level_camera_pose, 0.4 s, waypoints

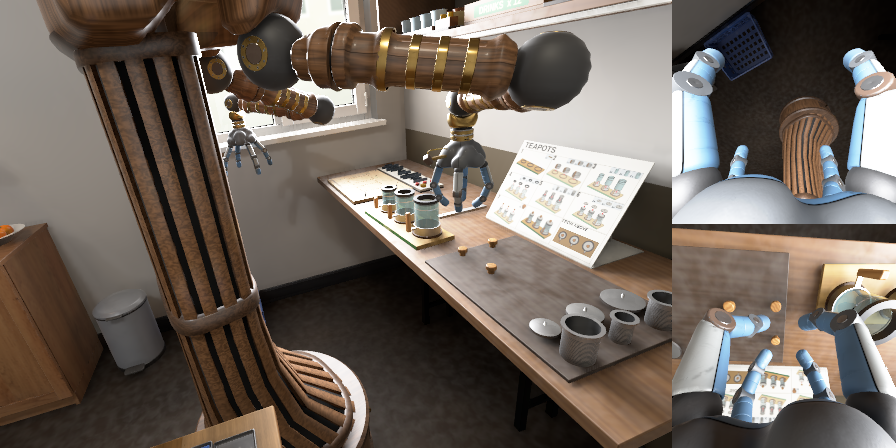R 320 391 987, 0 100 1, 41 -1 91, 63, tips 0 -41 179, 41 0 179, 0 42 178, -41 0 179. L -445 360 1601, 0 100 0, 81 0 59, 195, tips 0 110 179, 110 0 179, 0 -110 179, -110 0 179. Base. Camera 570, -5 39 92, 99 12 0
R580598497500600501541499591063t500500500i500500500m500500500r500500500 L389590650500600500581500559195t500500500i500500500m500500500r500500500 B500500500

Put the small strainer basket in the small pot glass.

R595602462500600500541500591060t500501500i498500500m500498500r501500501
